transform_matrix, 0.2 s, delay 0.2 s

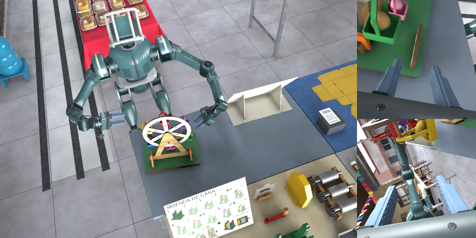R 489 -171 327, -2 96 -26, -11 -26 -96, 60. L 561 243 141, -15 -69 -71, -98 22 -1, 43. Base. Camera 1599 -92 1631, -60 13 -79, 32 94 -9
right matrix: 0.994 -0.108 -0.022 0.489 -0.007 -0.264 0.965 -0.171 -0.110 -0.959 -0.263 0.327; gripper: 0.060
left matrix: -0.164 -0.976 -0.146 0.561 -0.693 0.219 -0.686 0.243 0.702 -0.012 -0.712 0.141; gripper: 0.043
base: 0.000 0.000 0.000

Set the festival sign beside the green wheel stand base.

right matrix: 0.994 -0.108 -0.022 0.489 -0.007 -0.263 0.965 -0.171 -0.110 -0.959 -0.263 0.327
left matrix: -0.163 -0.976 -0.147 0.565 -0.693 0.220 -0.687 0.262 0.702 -0.010 -0.712 0.188; gripper: 0.070
